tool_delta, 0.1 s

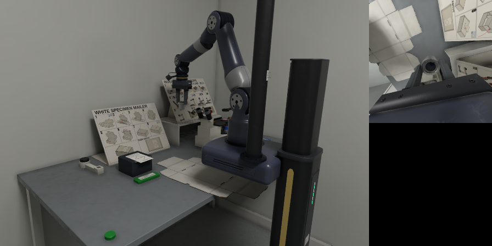R -11 205 1432, 1 100 1, -74 0 68, 46. Base. Camera 1265, 0 22 97, 100 -2 0

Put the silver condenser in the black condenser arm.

R451492482500499500496
